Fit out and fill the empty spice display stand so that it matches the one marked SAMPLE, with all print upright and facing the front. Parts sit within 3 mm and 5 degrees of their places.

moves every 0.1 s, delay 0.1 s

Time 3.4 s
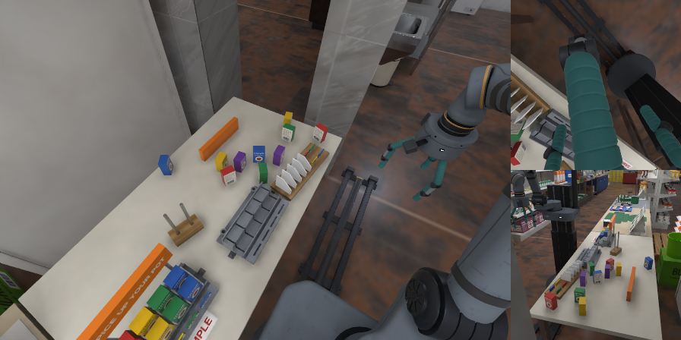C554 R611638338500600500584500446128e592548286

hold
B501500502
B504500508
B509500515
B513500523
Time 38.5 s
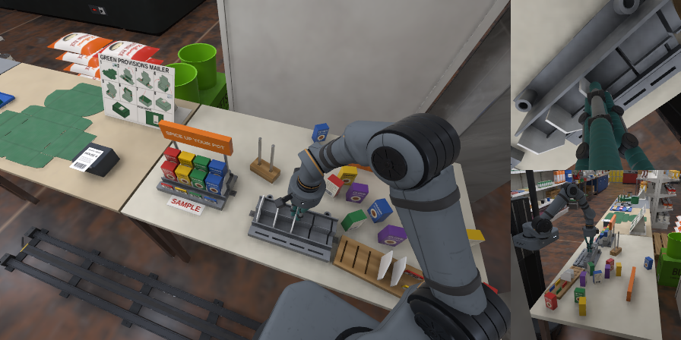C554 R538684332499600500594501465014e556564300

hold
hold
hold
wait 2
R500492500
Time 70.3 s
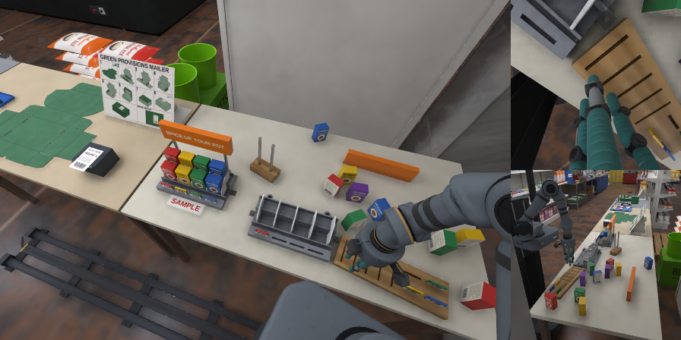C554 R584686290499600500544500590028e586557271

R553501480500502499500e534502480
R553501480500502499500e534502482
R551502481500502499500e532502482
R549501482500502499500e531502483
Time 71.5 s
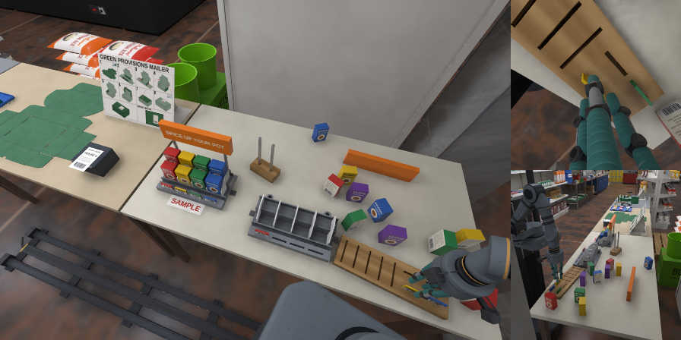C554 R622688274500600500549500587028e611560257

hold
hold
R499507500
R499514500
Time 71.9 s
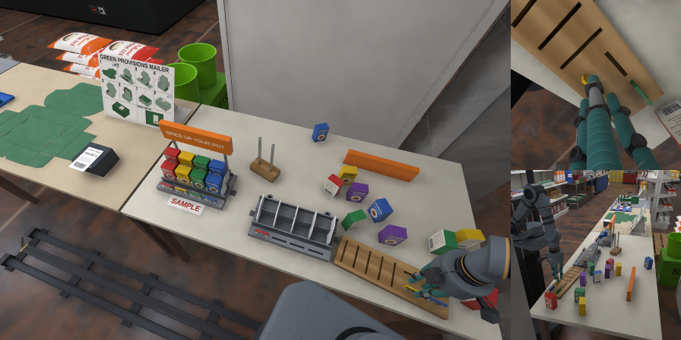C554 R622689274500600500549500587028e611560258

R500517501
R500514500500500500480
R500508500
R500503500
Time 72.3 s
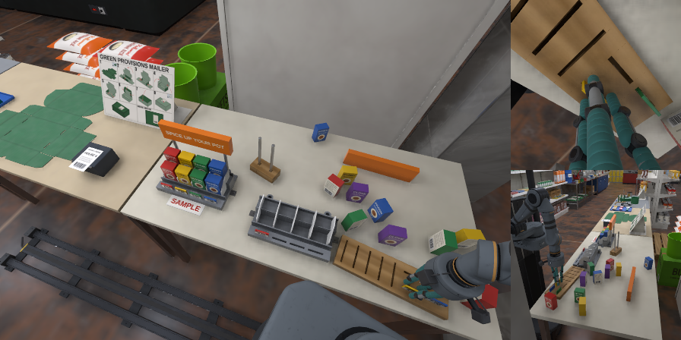C554 R622695274500600499549500587028e613565261

R500501500
hold
hold
hold
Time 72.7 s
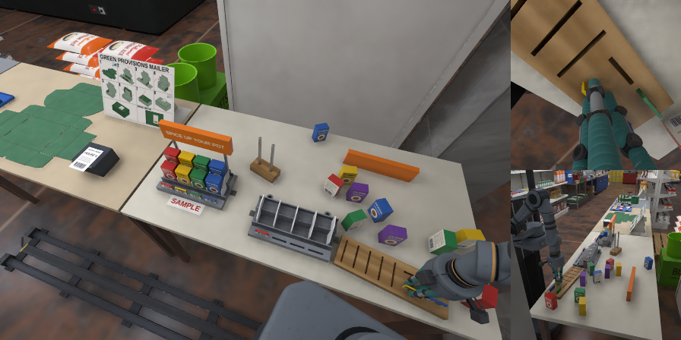C554 R622695274500600500549500587012e613565262

hold
hold
R500492500500500500497
R499484500
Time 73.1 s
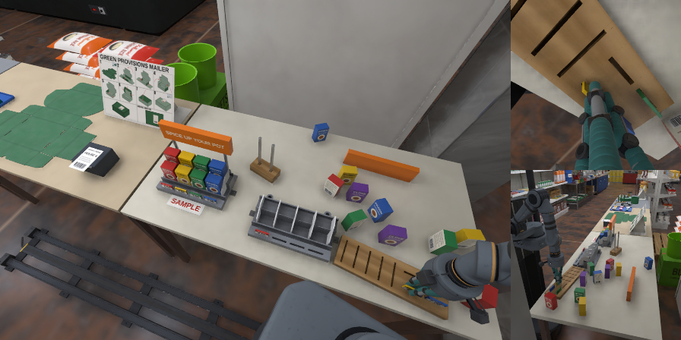C554 R622694274500600500549500587010e613564261

R497476501
R492473503
R482480508500499500500
R470490512
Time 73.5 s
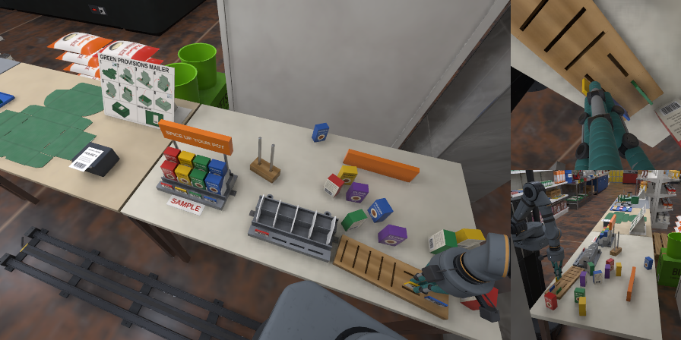C554 R618684276500600500548500588010e607556257

R459497517500498500500
R452500519500498500500e469500515
R450501520500498501500e469502515
R450501519500497501500
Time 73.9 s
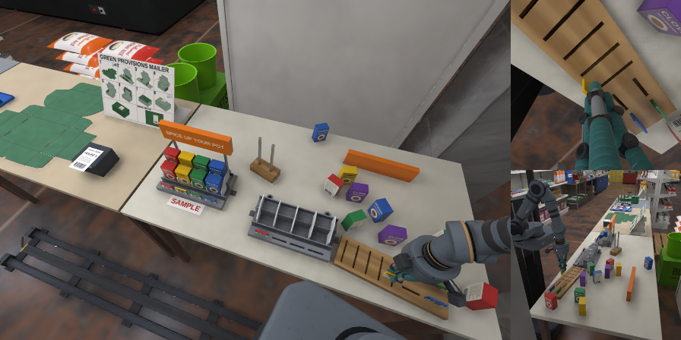C554 R599684284501600500546500589010e595556262

R449502520
R449502521500498501500
R449501521500498501500
R449501520500497501500
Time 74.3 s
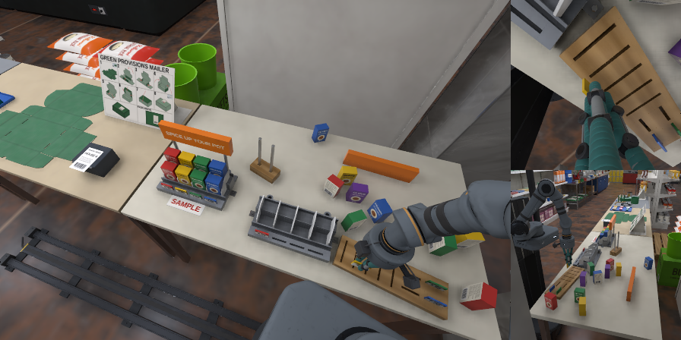C554 R578685293501600500543500590010e581557270

R450501519
R450501520500498501500
R450501520501497501500
R450501520e473510511
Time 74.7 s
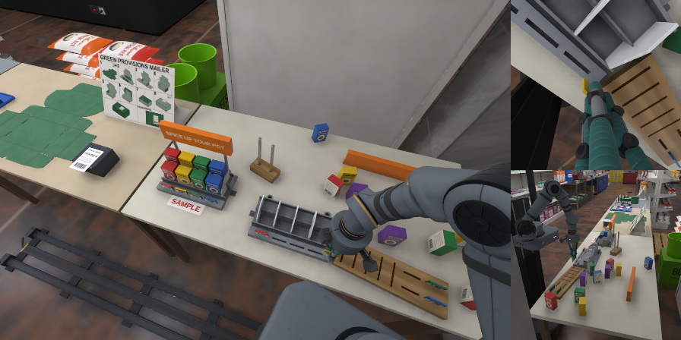C554 R557685302501600500540500592010e568560277

R450501520500498501500e474512512
R451501520500497501500
R453501519
R456502518501498501500
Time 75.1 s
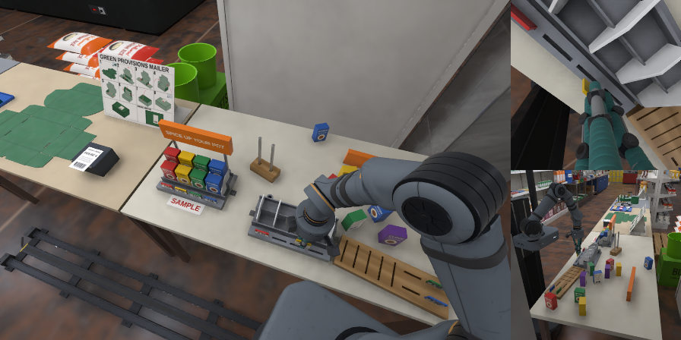C554 R536685311501600500537500593010e556565283

R463504515
R472507511500499501500
R484509507500499501500
R493510503
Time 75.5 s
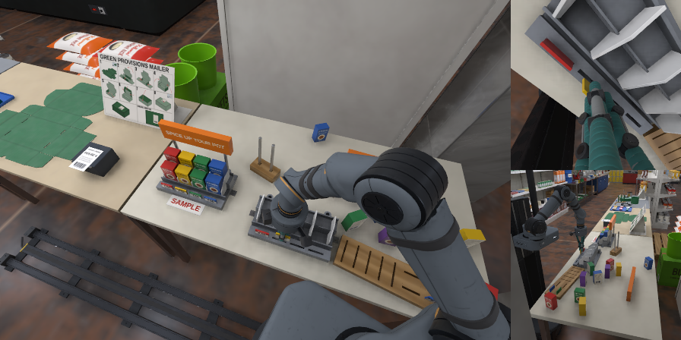C554 R524688316501600499535501594010e548569288

hold
R500502500
hold
hold
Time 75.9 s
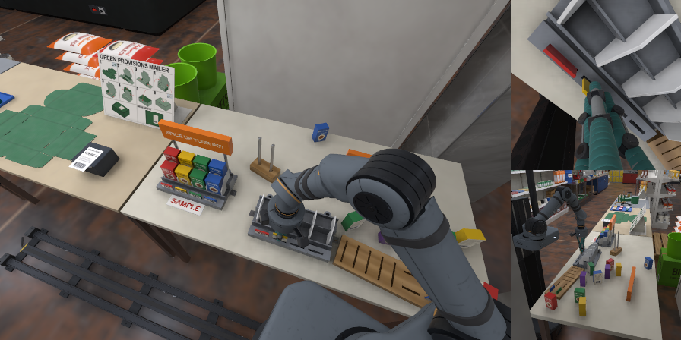C554 R523689316500600500535500594010e548571289

hold
R500501500
R500503499
R500505500
R500505500
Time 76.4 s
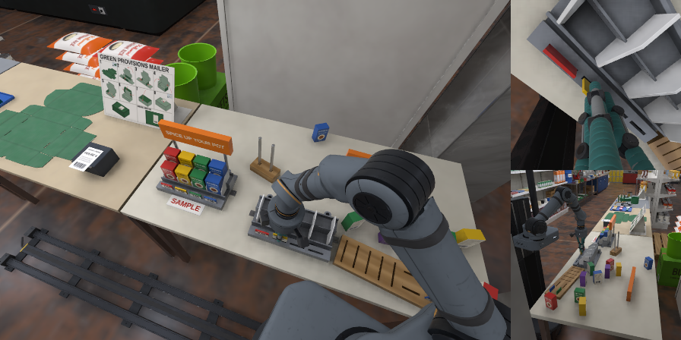C554 R523691316500600500535500594010e547571289

R500505500
R500506500
R500506500
R500506500
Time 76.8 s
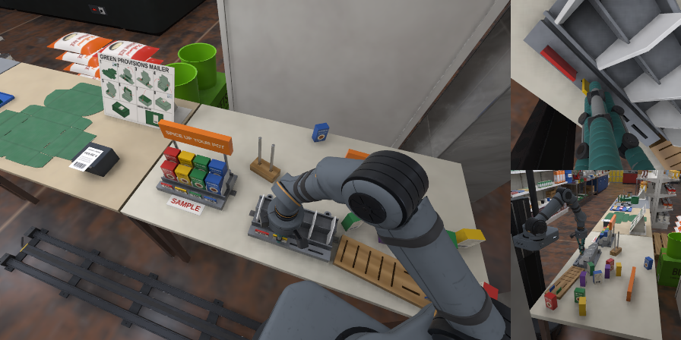C554 R523693316500600500535500594010e547573290

R500504500
hold
hold
R500500500500500500514
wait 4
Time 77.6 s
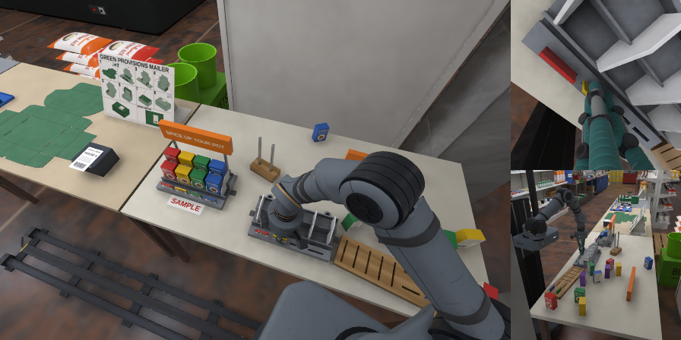C554 R523694316500600500535500594010e546573290

hold
hold
hold
hold
